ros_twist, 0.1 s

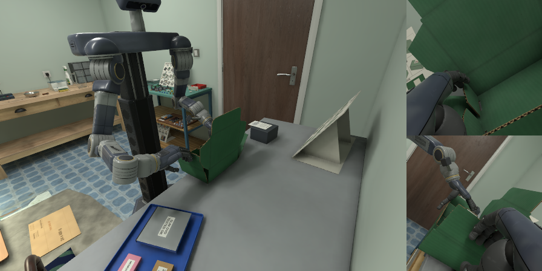R 413 -182 888, 2 57 -82, 2 82 57, 35, tips 15 22 124, 21 72 125, 4 72 125, -13 73 122, -28 75 109. L 402 100 828, 33 -14 -93, -94 -1 -33, 96, tips 15 25 116, 21 -119 116, 4 -119 117, -12 -120 114, -28 -115 94. Base. Camera 883 -583 1305, -58 68 -44, 77 63 -5

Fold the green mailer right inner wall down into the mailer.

right_twist: {linear: {x: 0.005, y: 0.164, z: 0.005}, angular: {x: 0.00, y: 0.00, z: 0.00}}
right_gripper: {position: 0.035}
right_thumb: {thumb_x: 0.000, thumb_y: 0.000, thumb_z: 0.000}
right_index: {index_x: 0.000, index_y: 0.000, index_z: 0.000}
right_middle: {middle_x: 0.000, middle_y: 0.000, middle_z: 0.000}
right_ring: {ring_x: 0.000, ring_y: 0.000, ring_z: 0.000}
right_little: {little_x: 0.000, little_y: 0.000, little_z: 0.000}
left_twist: {linear: {x: 0.000, y: 0.000, z: 0.000}, angular: {x: 0.00, y: 0.00, z: 0.00}}
left_gripper: {position: 0.096}
left_thumb: {thumb_x: 0.006, thumb_y: 0.004, thumb_z: -0.012}
left_index: {index_x: 0.000, index_y: 0.000, index_z: 0.000}
left_middle: {middle_x: 0.000, middle_y: 0.000, middle_z: 0.000}
left_ring: {ring_x: 0.000, ring_y: 0.000, ring_z: 0.000}
left_little: {little_x: 0.000, little_y: 0.000, little_z: 0.000}
cmd_vel: {linear: {x: 0.000, y: 0.000}, angular: {z: 0.00}}
